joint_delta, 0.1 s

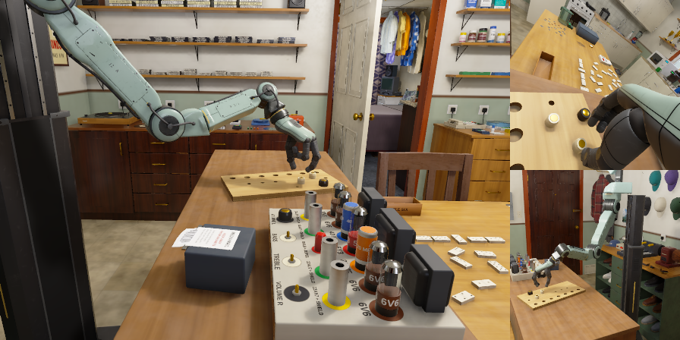R joints -52 32 77 -34 -86 55, 577 457 79, 5 -1 -100, 99 -13 5, 37, tips 19 28 148, 31 84 150, 8 84 150, -14 49 79. Torso joints 720. Base. Camera 863 -609 388, -38 88 -29, 92 40 1

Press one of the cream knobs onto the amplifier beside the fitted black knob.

R500497485499515510494t501504500i500496500m500496500r500500500 B500500500
